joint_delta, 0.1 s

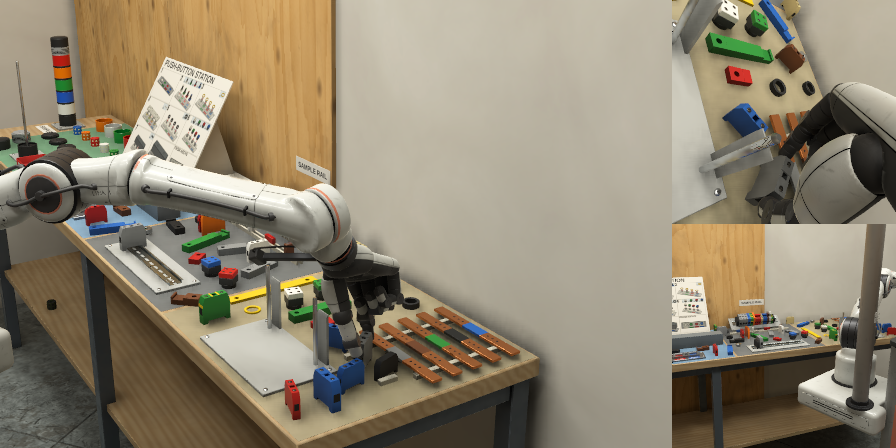R joints 71 61 36 13 87 -126, 437 -697 828, 6 -21 -98, 96 30 0, 30, tips 21 31 176, 22 102 177, 9 62 100, -14 58 90, -30 56 81. Torso joints 379. Base. Camera -709 -1437 1532, 77 53 -34, 57 -82 0

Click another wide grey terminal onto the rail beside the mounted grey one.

R500497487491516504485t502527494i503474494m500500496r500500496l501501496 B500500500
